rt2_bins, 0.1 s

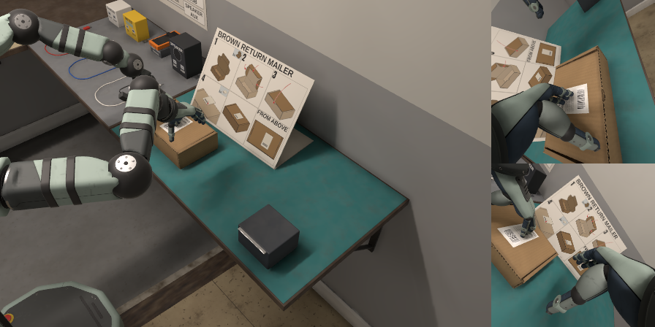R 598 -145 1045, 9 2 -100, 99 14 9, 81, tips 13 -10 103, 17 89 104, 3 89 106, -11 90 102. L 623 35 949, -9 13 -99, -65 74 16, 81, tips 12 10 103, 18 -89 104, 3 -93 105, -11 -90 102. Base. Camera 109 -966 1868, 46 53 -72, 76 -65 1

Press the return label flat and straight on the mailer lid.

0 128 128 128 128 128 128 0 128 128 128 128 128 128 128 128 128 128 128 128 123 128 128 128 128 128 0 128 128 128 128 128 128 128 128 128 128 128 128 128 128 128
